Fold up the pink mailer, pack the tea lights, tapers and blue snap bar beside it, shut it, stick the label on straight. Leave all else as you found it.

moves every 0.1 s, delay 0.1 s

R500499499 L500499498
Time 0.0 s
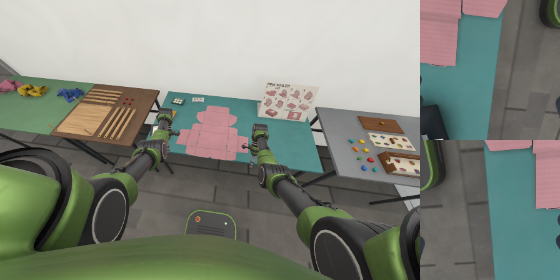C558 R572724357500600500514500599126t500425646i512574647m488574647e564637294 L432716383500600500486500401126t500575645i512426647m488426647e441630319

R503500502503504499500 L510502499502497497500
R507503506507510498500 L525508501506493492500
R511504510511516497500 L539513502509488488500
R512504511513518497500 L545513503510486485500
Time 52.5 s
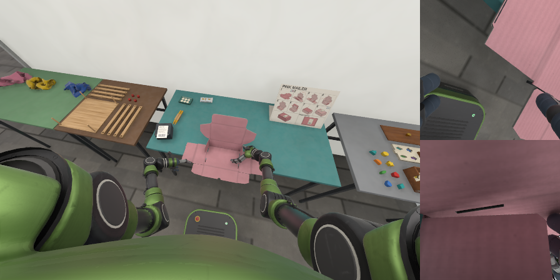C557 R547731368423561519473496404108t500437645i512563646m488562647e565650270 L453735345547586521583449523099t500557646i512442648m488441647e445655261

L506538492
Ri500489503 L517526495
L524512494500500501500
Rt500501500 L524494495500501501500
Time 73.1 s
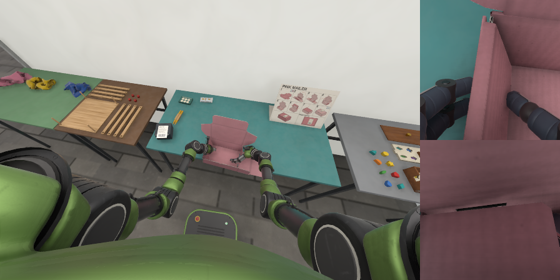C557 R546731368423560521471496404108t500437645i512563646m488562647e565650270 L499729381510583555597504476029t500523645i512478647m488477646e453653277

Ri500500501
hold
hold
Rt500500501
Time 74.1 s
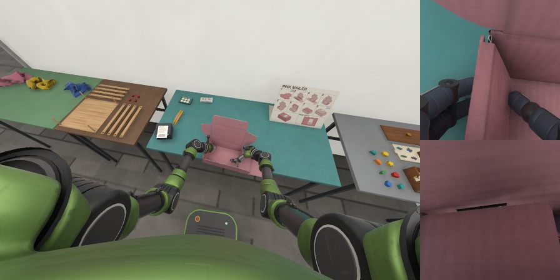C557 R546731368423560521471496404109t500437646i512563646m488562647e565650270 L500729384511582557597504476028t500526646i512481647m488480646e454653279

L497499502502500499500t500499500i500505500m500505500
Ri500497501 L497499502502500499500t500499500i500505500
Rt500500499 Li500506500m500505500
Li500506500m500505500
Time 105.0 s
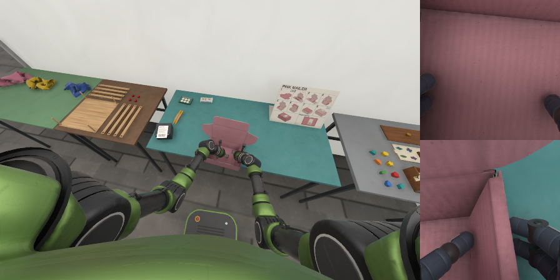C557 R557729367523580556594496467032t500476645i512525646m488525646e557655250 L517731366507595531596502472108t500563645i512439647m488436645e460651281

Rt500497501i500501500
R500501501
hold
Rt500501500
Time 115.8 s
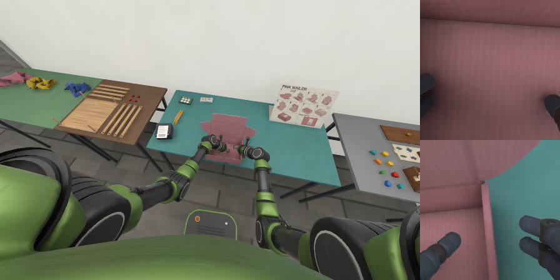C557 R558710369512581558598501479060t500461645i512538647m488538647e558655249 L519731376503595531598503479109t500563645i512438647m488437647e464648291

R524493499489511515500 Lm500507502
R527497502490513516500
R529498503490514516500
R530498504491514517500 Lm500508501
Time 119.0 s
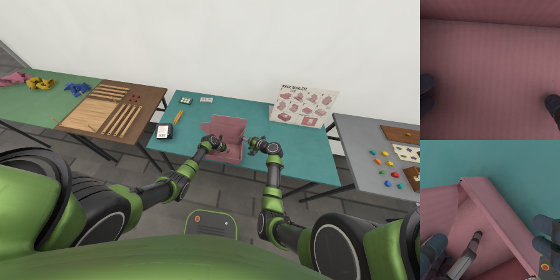C557 R560703368479591537564541435084t500449646i512550647m488550647e560655254 L519731376504595531598503479109t500564646i512438647m488437646e464648291

R491499537509495494500t500495500 Lt500497500
R496500531506497496500t500496500
R498501520
R499501507 Lm500512503
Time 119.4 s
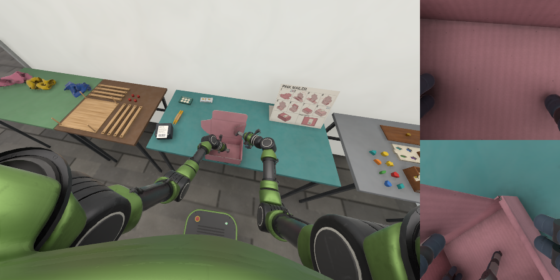C557 R556702380484587546572543445088t500446645i512551647m488551647e561653261 L519731376503595531598503479109t500564645i512438647m488437646e464648291

R498501490
R496501478500499498500t500499500
R492498472500496494500 Lt500497501
R488494473499493489500t500501500
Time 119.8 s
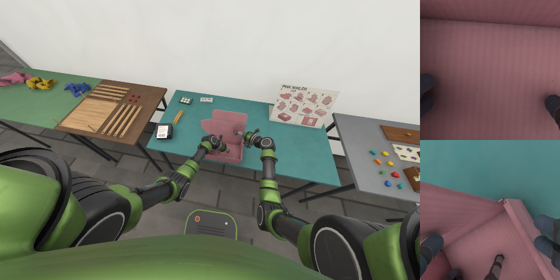C557 R556702379484587547572543446089t500445645i512551647m488551647e560654259 L519731376503595531598503479109t500564645i512438647m488437646e464648290

R485491478499492486500
R485491483499492486500t500501500 Lt500497502
R489493489500494490500t500501500
R493497494499496495500t500502500 Lm500513503
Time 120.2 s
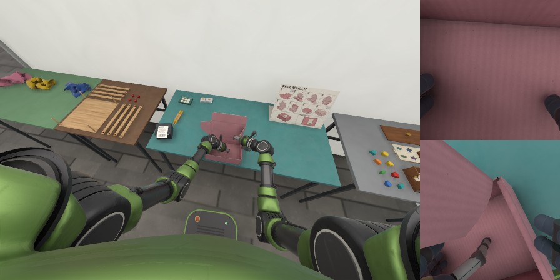C557 R552699371493589546582532452088t500446645i512551647m488551647e558655252 L519731376503595531598503479109t500564645i512438647m488437647e464648291

R498499499
hold
Lt500496501
Lm500513502
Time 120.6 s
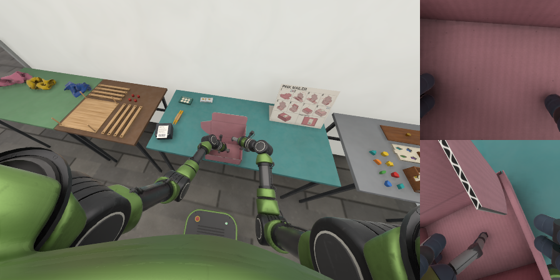C557 R550698369495589545585527455087t500447645i512551647m488551647e558655251 L519731376503595531598503479109t500564646i512438647m488438647e464648291

hold
L499510499
L499506498
L499499498
L499487496
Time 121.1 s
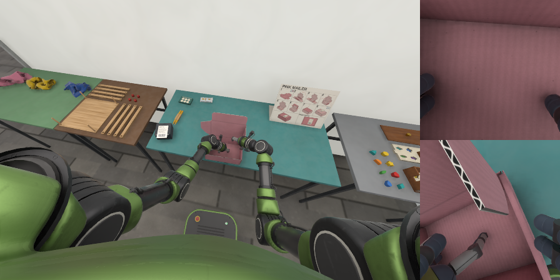C557 R550698369495589545585528455087t500448645i512551647m488551647e558655251 L519731376504595531598503479109t500564646i512438647m488438646e464648290

L499473494t500496501
L499459490t500500499m500502501
L497452486t500502499m500492499
L496449484t500503499m500489498
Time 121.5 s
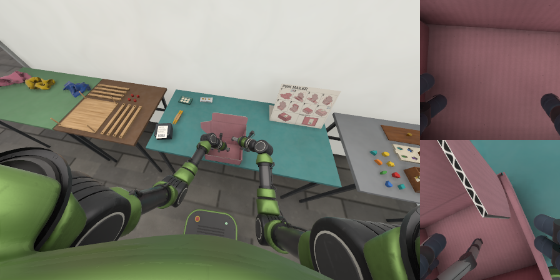C558 R550699368495589545585528455087t500448645i512551647m488551647e558655249 L518722373504595531598503479100t500560646i512438647m488448649e462650284

L493452484500499499500t500501500m500494498
R498501499500499499500 L486463491498496497500t500496500i500503500m500501499
R495502499499498498500t500496500i500504500m500504500 L477476500496493495500t500497500m500501500
R488506496497494494500 L469487510495490493500t500496500i500504500m500502500
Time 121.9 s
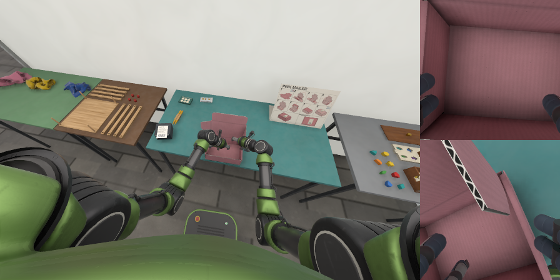C557 R550699369495589545585527455087t500448645i512551647m488551647e558655250 L515707369505595530598501481103t500561646i512439647m488442647e458652278

R481509494495491491500i500504500 L465495514494488491500t500493501i500506501m500506501
R475513492493487488500t500495500i500505500m500504500 L462499517494487491500t500497500i500503500m500502500
R472514491492486487500m500504500 L461500517494487490500t500496500i500504500m500504500
R471516491491485486500t500494500i500507500m500506500 L461499518494487490500t500497499i500503499m500503499
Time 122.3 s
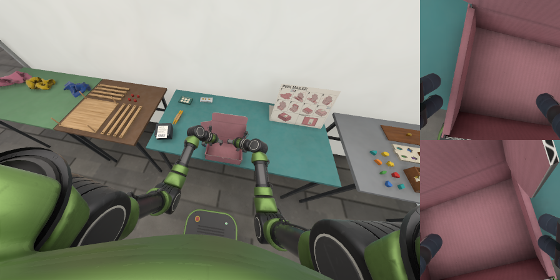C557 R544702367500592539592515464097t500442645i512556647m488556647e557655251 L504705374511596524599490495093t500555646i512444647m488445647e455652278

R473519492492486487500t500497500i500504500m500504500 L462499517494487490500i500504499
R480527498493489490500t500496500i500504500m500504500 L462500517494487491500t500496500i500504500m500504500
R488537503496493494500t500498500 L462500518494487491500t500495500i500505500m500505500
R495544510498497497500 L462500518494487491500t500495500i500506500m500505500
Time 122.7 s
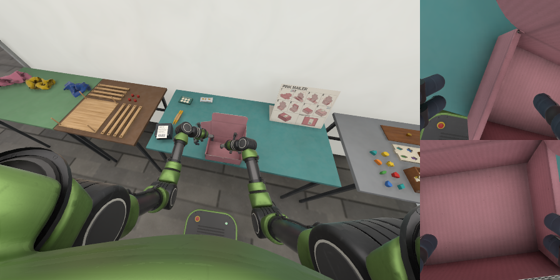C557 R536710365508595531597499478106t500438645i512561647m488561647e555654256 L491705380519596519597478511086t500552646i512449646m488449647e452652281

R500548511 L462500518494487491500t500495500m500505500
R502544510 L462499517494487491500t500495500i500505500m500505500
R502539507 L463499517494487491500t500495500i500505500m500505500
R501529504 L469497517493486492500t500496500i500505500m500505500
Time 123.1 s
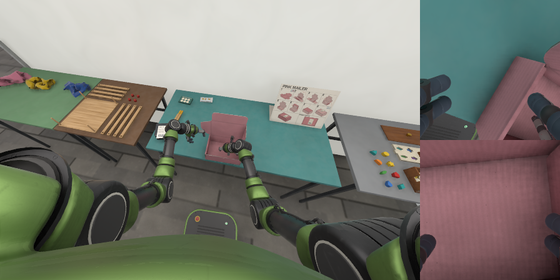C557 R535726368509595530598497479108t500437645i512562647m488562647e554652263 L478705386527595516591469528074t500546646i512454646m488455647e448650285

R501522502 L476495517490486493500t500491500i500507500m500506500
R501515500 L487493517487486496500t500499500i500502500m500502500
R501511498 L496491518484487497500
R502512498 L502490519483487499500
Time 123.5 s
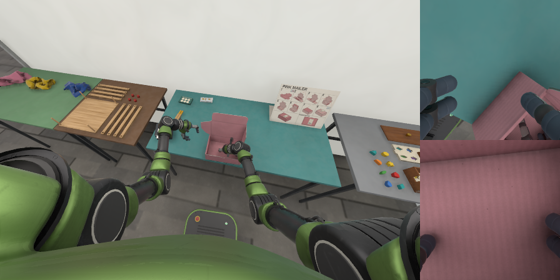C557 R535731370509595530598497479109t500437645i512562647m488564646e555651268 L471704393533594509582467546063t500540646i512460646m488460647e445648293

Rm500498501 L505490520482487499500t500501500
L509491522484488499500
Rm500497501 L514493522486490499500
L523495516491494499500
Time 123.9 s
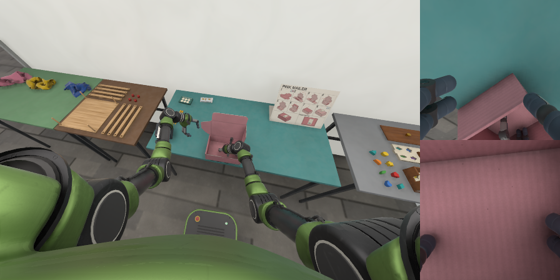C557 R535731371509595530598497479109t500437645i512562647m488564646e555651269 L473700400534594494574477564066t500542646i512459646m488459647e445642305

L530497505495497500500
Rt500499501m500496502 L525499488499499500500
L515500474501500500500t500501500i500499500m500498500
L504503463504502500500
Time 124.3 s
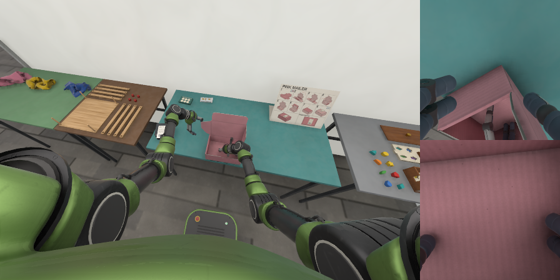C557 R535731371509595530598497479109t500437645i512562647m488563646e554651269 L481699400535593490571481568066t500542646i512459646m488459647e448639310

L501505460508503500500t500503500i500497500m500497500
Rm500496502 L503508460512506500500t500503500
L509510463516508500500t500505500i500496500m500496500
L517510469518510501500t500505500
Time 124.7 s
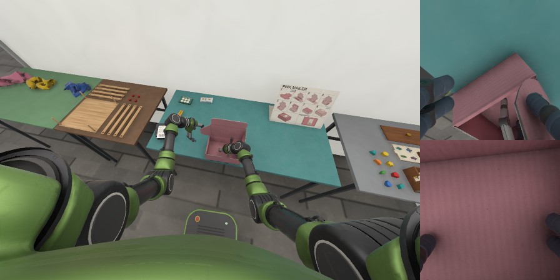C557 R536731371509595530598497479109t500437646i512562647m488563646e555651269 L482701387534594498573474563071t500545646i512457646m488457647e448648294

Rm500495503 L523508477520510501500t500505500i500496500m500496500
L529504488520510502500t500505500i500496500m500496500
R501512498m500494503 L533500499520511502500t500506500i500495500m500495500
L534497513519510503500
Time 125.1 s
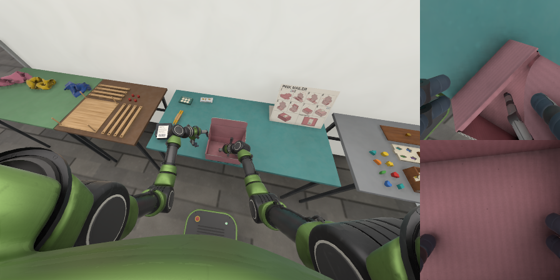C557 R536731371509595530598497479109t500437646i512562647m488563647e555651269 L489703381533593516580463547080t500550646i512453646m488453647e449653279

Rt500502500i500499500m500497501 L533497522518510503500t500506499i500496500m500497500
Rt500505501i500496501m500495501 L529498530516508503500i500498500m500498500
Rt500510501i500493501m500492501 L525499532513506503500t500505499
L518500530509504502500
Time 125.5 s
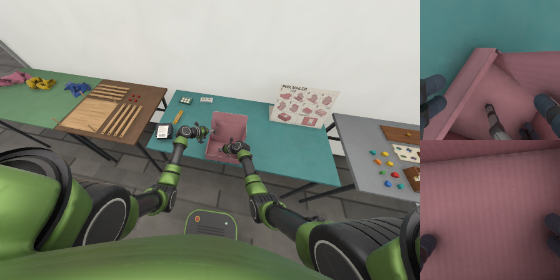C557 R535731371509595530598497479107t500438646i512560647m488564647e555651269 L499702388533589532586458530087t500553645i512449646m488449647e452653280

Rt500507501i500497500m500492501 L513501524505502501500
Rt500504501i500501500m500493502 L506501512t500503500
Rt500503501i500503500m500494502 L501501500501500500500
Rt500502501i500504500 L497500484501501502500
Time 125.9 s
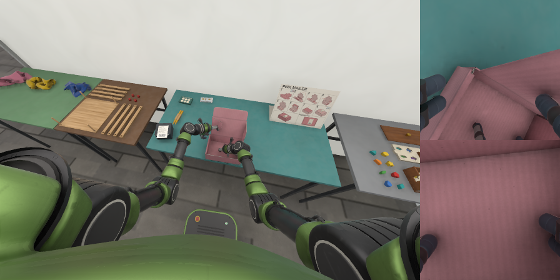C557 R535731371509595530598498479105t500438645i512556648m488565645e555651269 L503702395533587536587457525088t500554645i512449646m488449647e454650287

Rt500501501m500495502 L496499474502502504500t500502500
Ri500503499m500496501 L500496468503505508500t500501500
Rt500501500 L505492469504508512500t500500501
L508490475504509513500t500499500
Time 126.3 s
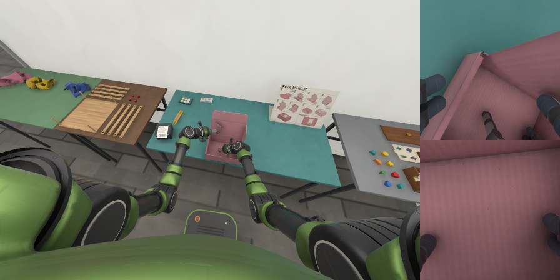C557 R535731371509595530598497479107t500437645i512560647m488564646e555651269 L502701386529588538590461520089t500555645i512449646m488449647e452653279

Rt500501500 L507491482503508512500t500499500
Rt500501501 L505495490502505507500t500498500
L502498495t500498500
L501500499500501501500
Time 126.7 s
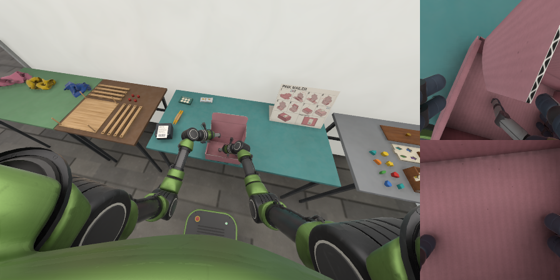C557 R535731371509595530598497479108t500437645i512561647m488564645e554651269 L504698380521589539595472511088t500554645i512449646m488449647e452654274

Rm500498502
hold
hold
hold
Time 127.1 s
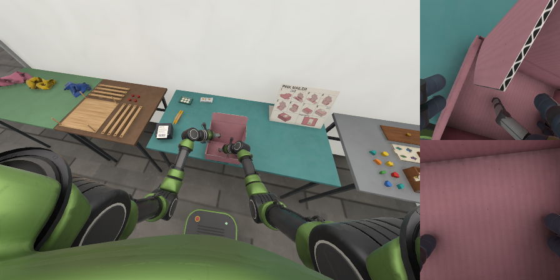C557 R535731371509595530598497479108t500437645i512561647m488564646e555651269 L504698380521590539596473510087t500553645i512449646m488449647e453654274

R501506499 L485493487499498502500i500499500m500499500
R501499499i500501500 L468486474498495503500t500501500i500498500m500498500
R500488498 L453479468498491505500
R499474496 L448475471498488505500t500502500i500497500m500497500
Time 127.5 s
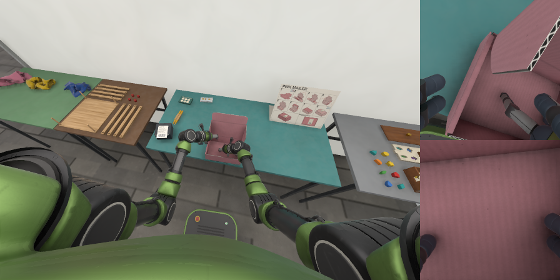C557 R535731370509595530598497479108t500437645i512561647m488563646e554651268 L497696374518591538596475514088t500553645i512448647m488448647e451655269

R498459493t500499500m500499500 L445473483498485506500t500502500
R498452488 L444474496499482506500t500503500i500497500m500498500
R499449484 L444478513499479506500t500502500
R501448482500501500500m500501500 L447482527499478506500t500502500i500498500m500498500
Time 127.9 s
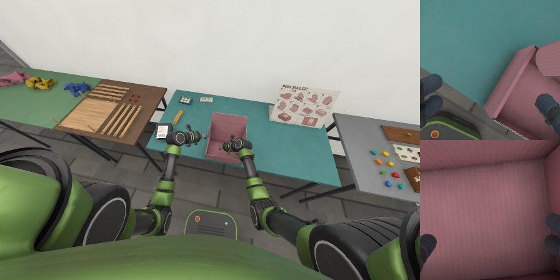C557 R535720368509595530598497479107t500437646i512562647m488562647e555653263 L481688369507592539594481528092t500555646i512446647m488446647e448656258

R510447483501504501500t500504500i500498500m500498500 L451486539499478505500
R521448484503508501500t500503500 L454489546500479504500t500502500i500498500m500498500
R533449486504511502500t500507501i500495501m500494501 L457491549499480503500i500499500
R539451486505513502500t500502500i500498500m500498500 L458492550499480502500i500498500m500498500
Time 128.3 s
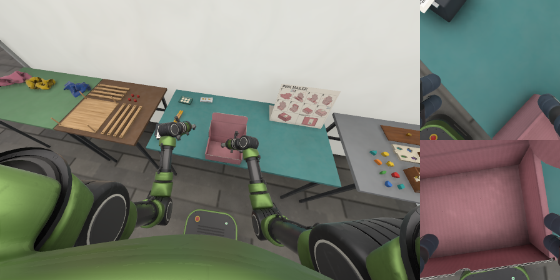C557 R539700362510594532597499474104t500440646i512560647m488560647e556654255 L461683383491592537583486554096t500557646i512444647m488444647e448655267

R543452486504513502500t500505500i500497500m500497500 L460491551499481502500t500501500i500499500
R546454487503514501500t500511501i500491501m500492501 L460491552498481501500t500501500i500498500
R549455491502515500500t500501500i500500499m500499500 L461489552498481501500i500499500
R551459495501516500500t500509500i500492500m500492500 L460488552497481500500t500502500i500499500m500499500
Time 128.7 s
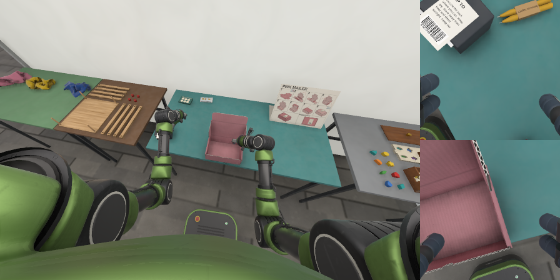C557 R553684358513593534591503459090t500448647i512554648m488555647e557655249 L447680401482593532569489572099t500558646i512442647m488443647e447651284

R553466504499518500500t500498499i500500499m500500499 L460486550496481500500i500499500
R554474514496519501500t500504500i500497500m500498500 L458483549495481499500i500498500m500498500
R551484529493520502500t500515499i500488500m500489500 L458480546495480498500
R546493541491520503500t500503500i500496500m500496500 L457477543494479497500t500501500
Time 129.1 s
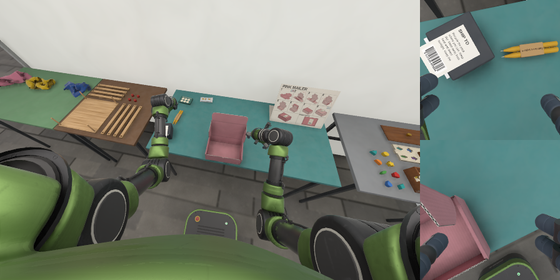C557 R569673359518593531582503443086t500449646i512552647m488552647e559655253 L435676416477594523553493584101t500560646i512442647m488442647e444642304

R536500552490520504500t500499499i500497499m500497499 L459476537494479497500
R527503557490520505500t500497500i500500499m500500499 L463476531494481497500
R516504554491517505500t500499500i500499500 L473481520496486498500
R509503544493514504500i500499500m500499500 L483486511497491499500
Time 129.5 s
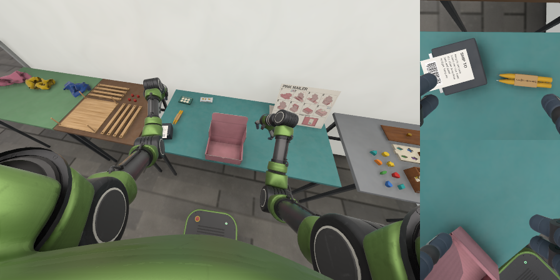C558 R584673376518597513564498424076t500454646i512546646m488547646e565648273 L419668431476597508529499596103t500561646i512441647m488441647e439627322

R503502527t500499499
R501500511499504501500
R500500502t500499500 L500498498
hold
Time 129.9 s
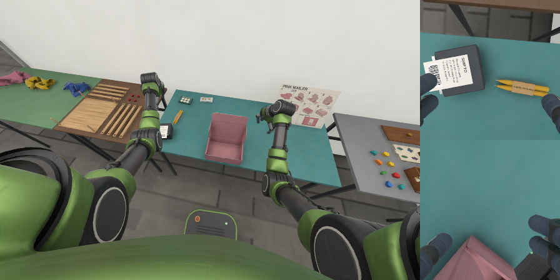C558 R585673386516598506557496418075t500453645i512546646m488546647e568642286 L416666432477597505523501597103t500561646i512441647m488441647e437621326

R500500499
hold
hold
R500499498
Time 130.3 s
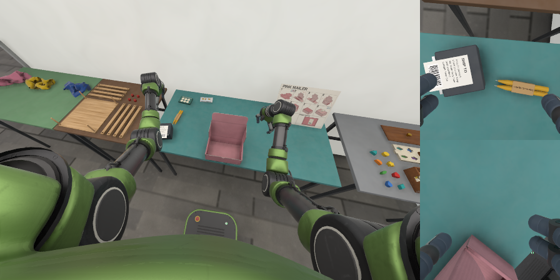C558 R585674386516598506557496418076t500453646i512545646m488546647e568642286 L416666433476597505523501597103t500561646i512441647m488441647e437621327

L501499498
L501499498
hold
hold
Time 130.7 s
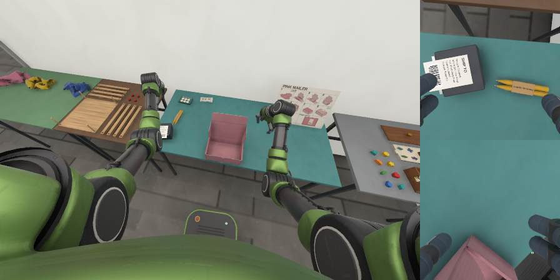C558 R585673386516598507557496418076t500453646i512545646m488546647e568642286 L417666433476597505523501597103t500561646i512441647m488441647e437621327

hold
B504500499
B510500498
B518500497
B526501497
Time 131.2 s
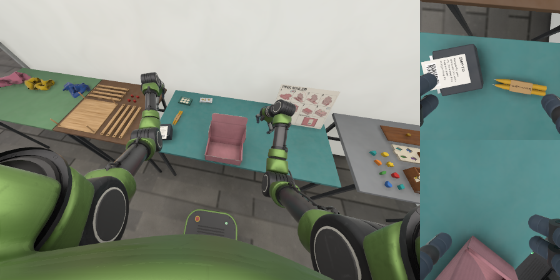C557 R585673386517598507557496418076t500453646i512545646m488546647e568642287 L417665433477597505523500597103t500561646i512441647m488441647e437621328

B533501495
B539501494
B544500493
B548500493
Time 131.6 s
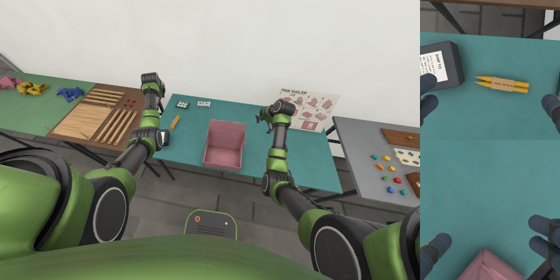C557 R585674386516598506557496418076t500453646i512545646m488546647e568642285 L417666433476597505523501597103t500561646i512441647m488441647e437620325

B551500492
B552501492
B553501492
B552501492
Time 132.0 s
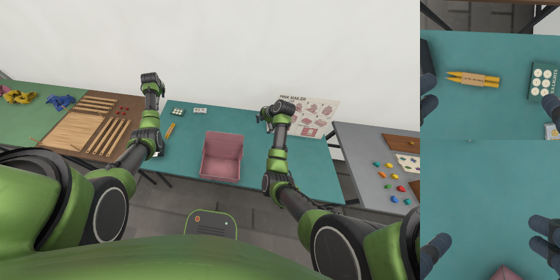C558 R585673386516598507557496418076t500453646i512545646m488546647e567642284 L416666433476597505523501597103t500561646i512441647m488441647e437621324

B550501492
B547501493
B543500493
B538500494
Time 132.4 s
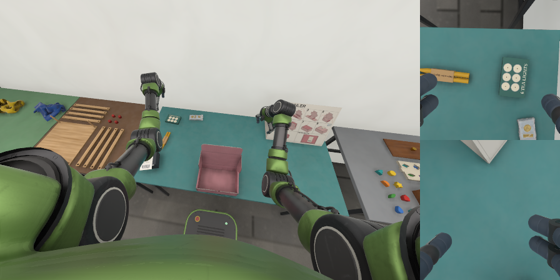C558 R585674385516598506557496418076t500453646i512545646m488546647e567642283 L417666432476597505523501597103t500561646i512441647m488441647e437621324

B531501495
B524501496
L500498497 B517500497
B510500499
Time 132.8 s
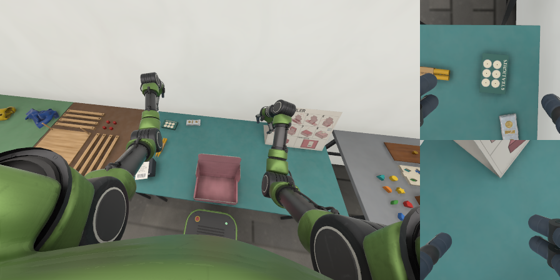C558 R585674385516598506557496418076t500453646i512545646m488546647e567642284 L416666432476597505523501597103t500561646i512441647m488441647e437621324

hold
hold
hold
hold
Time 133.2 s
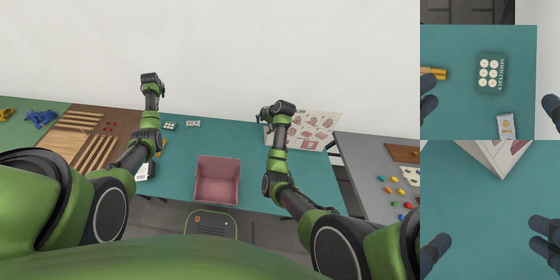C558 R585673385516598507557496418076t500453646i512545646m488546647e568642286 L417666432476597505523500597103t500561646i512441647m488441647e437621326

hold
hold
R500501499 L500501499
R500504498e500504502 L500504498e500503502
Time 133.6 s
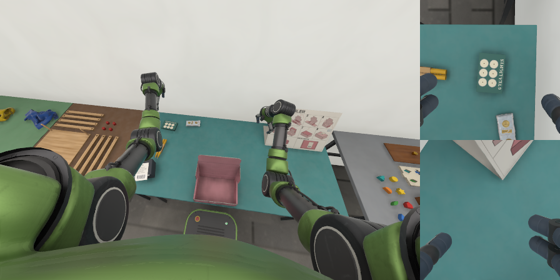C558 R585674386516598506557496418076t500453646i512545646m488546647e568642286 L417666433476597505523501597103t500561646i512441647m488441647e437620327

R500510498e500510502 L500509497e500509502
R500517498e501517503 L500516497e500516502
R501523499e500522502 L501523498e500520502
R501529499e500525501 L501529499e500523502
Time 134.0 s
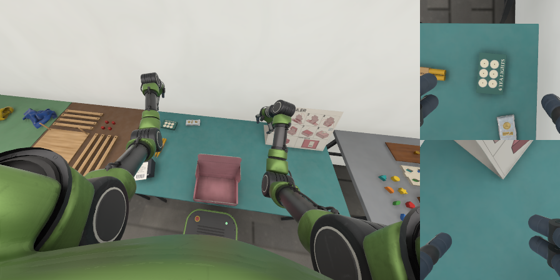C557 R585674386516598507557496418076t500453646i512545646m488546647e568642286 L417666433476597505523500597103t500561646i512441647m488441647e437621327

R501532499e500526501 L501531499e500524502
R500530499e500526501 L500529499e500524502
R500526499e500525502 L500526498e500524502
R500525499e500525502 L500525498e500523502
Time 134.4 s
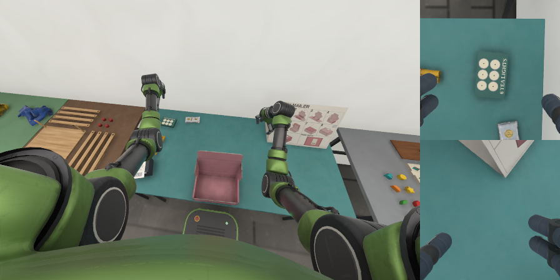C558 R585676386516598506557496418076t500453646i512545646m488546647e568641286 L417668433476597505523501597103t500561646i512441647m488441647e437620327

R500523499e500524502 L500524498e500523502
R500525499e500524502 L500525499e500522503
R500524499e500524502 L500523499e500522503
R500524499e500524502 L500522499e500522503
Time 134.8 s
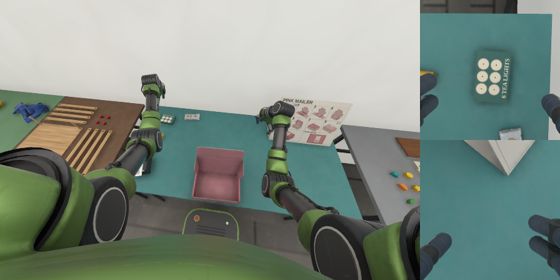C558 R585675386516598507557496418076t500453646i512545646m488546647e568642286 L417668433476597505523501597103t500561646i512441647m488441647e437621327

R500524498e500524502 L501523499e500523502
R500524498e500525502 L501524498e500523502
R500525498e500525502 L501525498e500523502
R501525499e501524502 L500525498e500523502
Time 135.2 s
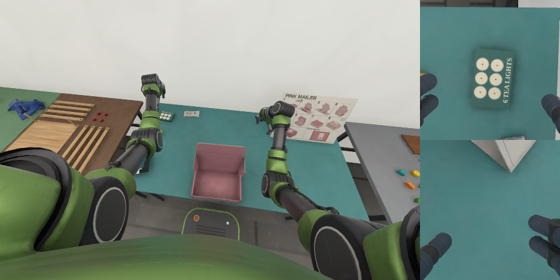C558 R585675386516598506557496418076t500453646i512545646m488546647e567641286 L417668433476597505523501597103t500561646i512441647m488441647e437620327

R501524499e501524502 L500524499e500522502
R501524499e501524503 L500523499e500523502
R500524499e500525503 L500523499e500523502
R500525499e500525502 L500524499e500524502
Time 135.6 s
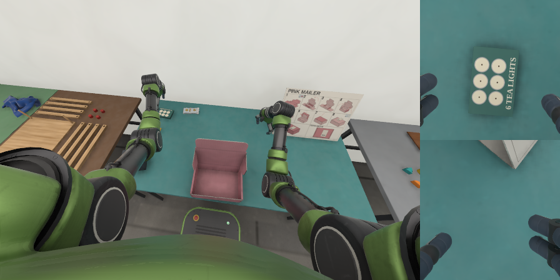C558 R585675386516598506557496418076t500453646i512545646m488546647e568641286 L417668433476597505523501597103t500561646i512441647m488441647e437620327

R500523499e500525503 L500523499e500524502
R500519499e501525504 L500519499e500524503
R500513499e501518504 L501513498e500517502
hold
